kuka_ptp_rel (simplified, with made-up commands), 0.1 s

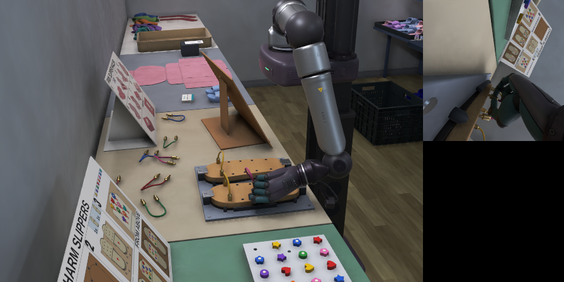R joints -79 87 14 75 -92 86 81, 274 411 48, 65 -68 -34, 71 71 -5, 0, tips 17 40 105, 18 60 107, 6 45 63, -10 43 56, -22 41 51. Torso joints 825. Base. Camera 495 1451 689, -10 -90 -42, -99 13 -4

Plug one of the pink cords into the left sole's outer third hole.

PTP_REL {A1 0.06, A2 -0.08, A3 -0.03, A4 0.03, A5 -0.02, A6 -0.05, A7 -0.06}
GRIP(0.5)
SET_thumb({thumb_x -0.5, thumb_y -2.2, thumb_z 1.8})
SET_index({index_x -0.5, index_y 2.8, index_z 2.4})
